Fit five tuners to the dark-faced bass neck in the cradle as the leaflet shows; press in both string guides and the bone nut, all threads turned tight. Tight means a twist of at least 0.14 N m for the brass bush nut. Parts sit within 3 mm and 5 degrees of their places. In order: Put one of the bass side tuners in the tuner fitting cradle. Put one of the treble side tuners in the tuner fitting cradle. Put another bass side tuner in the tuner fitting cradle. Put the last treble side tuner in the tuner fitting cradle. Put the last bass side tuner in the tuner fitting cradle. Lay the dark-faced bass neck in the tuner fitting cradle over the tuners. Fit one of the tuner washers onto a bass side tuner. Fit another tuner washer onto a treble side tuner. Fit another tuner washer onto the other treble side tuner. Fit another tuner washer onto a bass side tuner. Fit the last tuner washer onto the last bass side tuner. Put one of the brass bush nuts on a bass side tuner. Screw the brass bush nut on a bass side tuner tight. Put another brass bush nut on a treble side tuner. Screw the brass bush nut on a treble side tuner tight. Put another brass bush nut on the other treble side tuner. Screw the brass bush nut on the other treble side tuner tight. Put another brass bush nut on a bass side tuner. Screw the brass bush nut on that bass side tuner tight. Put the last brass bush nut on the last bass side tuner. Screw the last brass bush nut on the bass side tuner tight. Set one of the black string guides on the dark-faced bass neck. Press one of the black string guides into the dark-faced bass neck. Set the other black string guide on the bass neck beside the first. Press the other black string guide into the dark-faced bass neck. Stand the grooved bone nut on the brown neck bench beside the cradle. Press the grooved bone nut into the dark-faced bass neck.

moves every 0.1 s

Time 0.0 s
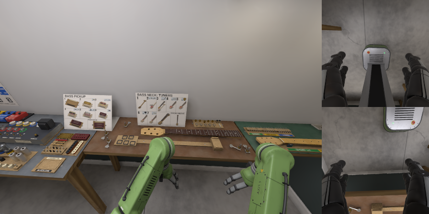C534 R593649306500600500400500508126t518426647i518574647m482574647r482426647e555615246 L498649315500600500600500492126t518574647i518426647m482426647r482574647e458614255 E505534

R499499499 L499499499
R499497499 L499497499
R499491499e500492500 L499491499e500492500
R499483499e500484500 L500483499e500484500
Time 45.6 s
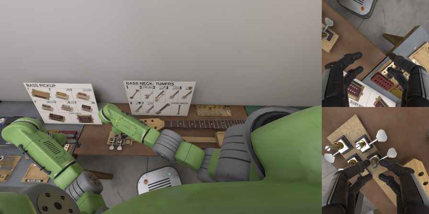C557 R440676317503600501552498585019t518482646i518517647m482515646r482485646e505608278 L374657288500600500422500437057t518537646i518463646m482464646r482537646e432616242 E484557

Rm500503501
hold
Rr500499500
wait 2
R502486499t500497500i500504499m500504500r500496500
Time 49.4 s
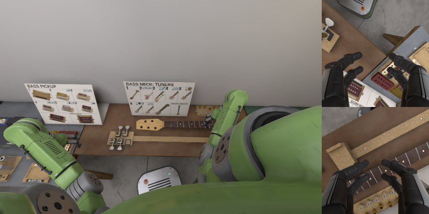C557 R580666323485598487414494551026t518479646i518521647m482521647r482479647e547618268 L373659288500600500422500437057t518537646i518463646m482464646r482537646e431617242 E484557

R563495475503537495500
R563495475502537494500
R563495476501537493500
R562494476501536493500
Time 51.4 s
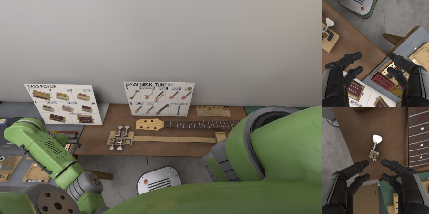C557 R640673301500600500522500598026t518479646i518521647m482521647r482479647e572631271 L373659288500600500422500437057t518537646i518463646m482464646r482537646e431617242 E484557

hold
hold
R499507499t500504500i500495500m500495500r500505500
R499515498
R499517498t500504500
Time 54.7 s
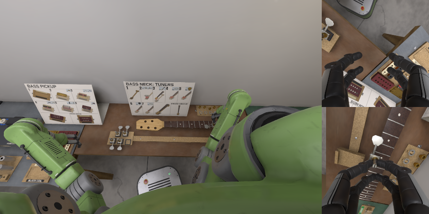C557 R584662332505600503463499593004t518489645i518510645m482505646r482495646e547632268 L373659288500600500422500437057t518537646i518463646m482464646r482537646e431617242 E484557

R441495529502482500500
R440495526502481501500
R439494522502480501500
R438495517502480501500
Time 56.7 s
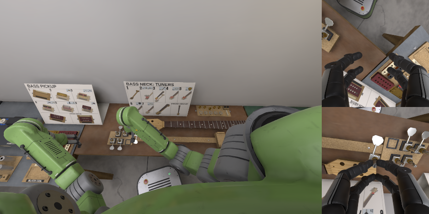C557 R455664315491599514402494482004t518489645i518510645m482505646r482495646e520635270 L374659288500600500422500437057t518537646i518463646m482464646r482537646e432617242 E484557

R459508480501487502500
R472514486501491502500
R485519492500495502500
R494520496
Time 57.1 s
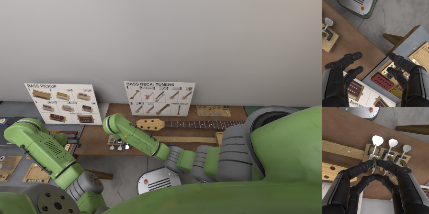C557 R442670309489598513405493469004t518489645i518510645m482505646r482495646e515635270 L374659288500600500422500437057t518537646i518463646m482464646r482537646e432617242 E484557

R499513498
R501504499500499501500
hold
hold
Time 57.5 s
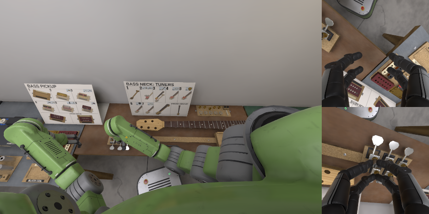C557 R441673308488598513406492468004t518489645i518509645m482505646r482495646e516635269 L374659288500600500422500437057t518537646i518463646m482464646r482537646e432617242 E484557

hold
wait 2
R502499500
hold
hold
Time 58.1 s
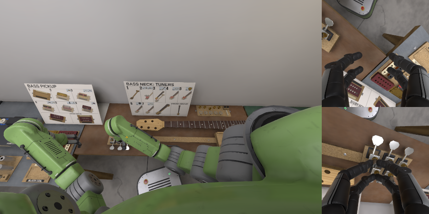C557 R441673309487598513406492468004t518489645i518509645m482505646r482495646e516635269 L374659288500600500422500437057t518537646i518463646m482464646r482537646e432617242 E484557

hold
R501501497500501499500
R502502496500501498500
R502502497
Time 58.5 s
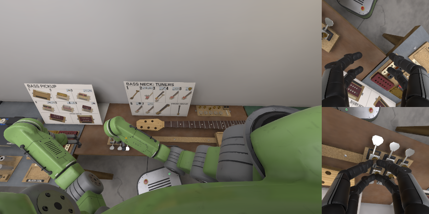C557 R442674308489599513405494469004t518489645i518510645m482505646r482495646e516635269 L374659288500600500422500437057t518537646i518463646m482464646r482537646e432617242 E484557

R501502499
R501502499
R502501499
R503501498
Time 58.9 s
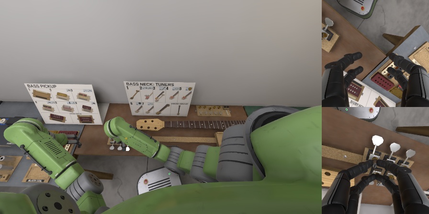C557 R442675308489599513405494468004t518489645i518509645m482505646r482495646e516636269 L374659288500600500422500437057t518537646i518463646m482464646r482537646e432617242 E484557

hold
R502500498499500499500
R502500498498500498500
R500501500496500496500
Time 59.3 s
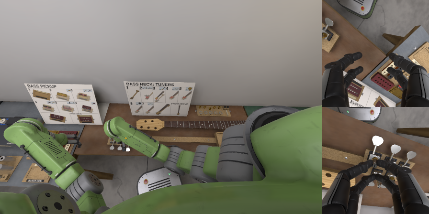C557 R442676307492599511405495468004t518489645i518510645m482505646r482495646e515635269 L374659288500600500422500437057t518537646i518463646m482464646r482537646e432617242 E484557

R499501502495500495500
R498502503494500494500
R498502503494500494500
R499502502494500495500
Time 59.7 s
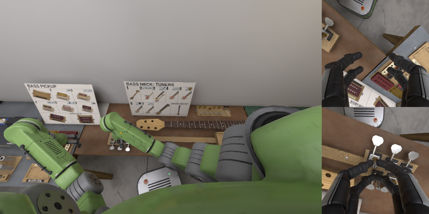C557 R441677308500600502405501469004t518489645i518510645m482505646r482495646e509632273 L374659288500600500422500437057t518537646i518463646m482464646r482537646e432617242 E484557

R500501501496500497500t500513494i500480490m500479488r500521488
R500501501t500505498i500493497m500492497r500508497
Rt500499500i500501500m500501500r500499500
Rt500499500m500501500r500499500
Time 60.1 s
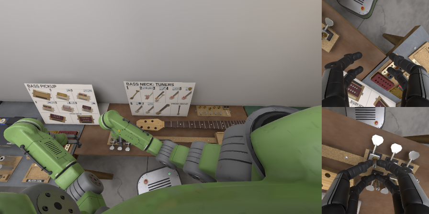C557 R441677309502600500405502469006t518488646i518510645m482506647r482494646e507631275 L374659288500600500422500437057t518537646i518463646m482464646r482537646e432617242 E484557

Rt500498500i500502500m500501500r500499500
Rt500498500i500502500m500502500r500498500
Rt500495500i500505500m500506500r500494500
Rt500495501m500509500r500491500
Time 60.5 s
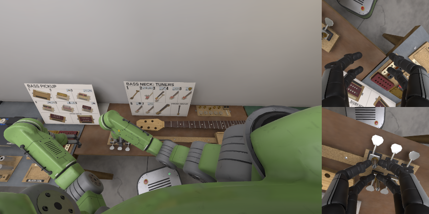C557 R441678309502600500405502469015t518484646i518514646m482510646r482489646e507631275 L374659288500600500422500437057t518537646i518463646m482464646r482537646e432617242 E484557

Rt500497501i500504501m500508500
R501496499t500500501m500506500
R501485499t500501500
R504475501t500497500i500504500m500505500r500495500 L505499501
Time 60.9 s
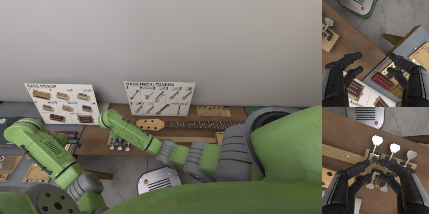C557 R441673309502600500405502469019t518482647i518517646m482517647r482483646e507631275 L374659288500600500422500437057t518537646i518463646m482464646r482537646e432617242 E484557

R511471504t500491500i500510500m500510500r500490500 L515499507500497500500
R521475508499498499500t500486500i500515500m500515500r500485500 L528499515500495500500
R536484514499496499500t500483500i500518500m500518500r500482500 L542500522500492500500
R549491520500495500500t500482500i500518500m500519500r500481500 L551501526500490500500
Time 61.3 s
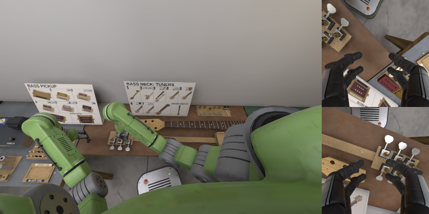C557 R449665312502600499406502466046t518469647i518531647m482531647r482470647e511629276 L384659294500600500427500432057t518537646i518463646m482464646r482537646e436619241 E484557

R558495523500495500500t500484500i500516500m500516500r500483500 L557501527501489500500
R560496524500494499500i500511500m500511500r500489500 L560502526501489500500
R560496524500494499500 L561504525500489499500
R559496524500494499500 L561506524500489499500
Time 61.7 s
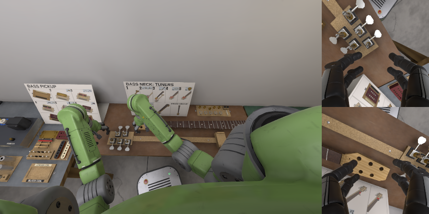C557 R476663324501600500409501458077t518453647i518546647m482546647r482454647e524628273 L411661307499600499440499420057t518537646i518463646m482464646r482537646e441623240 E484557

R559496524500494499500 L561507523501489499500
R559496524501494499500 L562508521501489499500
R561496524501494499500 L563508519501489499500
R561497522500494499500 L563509518501489499500
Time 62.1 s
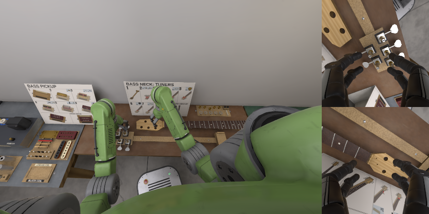C557 R498661333501600500413501451078t518453647i518547647m482547647r482453647e534626270 L435664315499600500452499412057t518537646i518463646m482464646r482537646e445627243 E484557

R562499520500492498500 L563510518501488499500
R562500517500491499500 L563510517500488499500
R562501514501490499500 L562509516500489499500
R563503511501489499500 L562510517501489498500
